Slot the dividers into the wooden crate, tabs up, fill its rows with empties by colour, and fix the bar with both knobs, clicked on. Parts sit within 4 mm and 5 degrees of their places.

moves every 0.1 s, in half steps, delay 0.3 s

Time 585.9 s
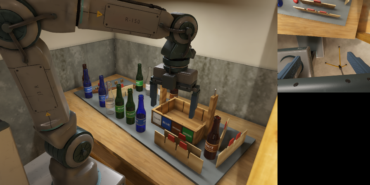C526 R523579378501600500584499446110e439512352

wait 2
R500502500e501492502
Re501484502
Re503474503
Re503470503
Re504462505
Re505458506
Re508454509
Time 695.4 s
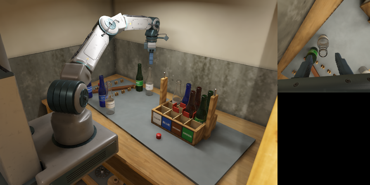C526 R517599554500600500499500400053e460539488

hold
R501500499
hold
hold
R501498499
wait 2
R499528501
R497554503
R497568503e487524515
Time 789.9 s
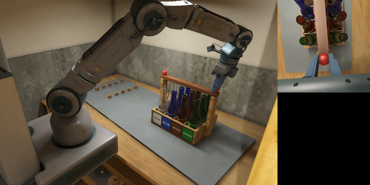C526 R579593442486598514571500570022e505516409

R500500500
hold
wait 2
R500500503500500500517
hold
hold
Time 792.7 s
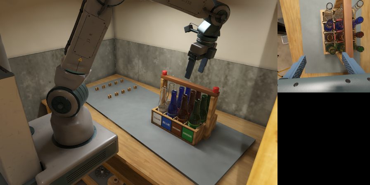C526 R553573436486598514571500570085e478496405

hold
hold
hold
hold
hold
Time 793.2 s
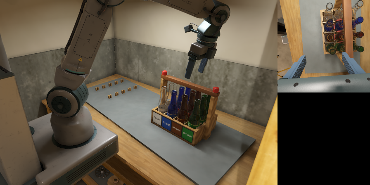C526 R553573436486598514571500570085e478496405

done
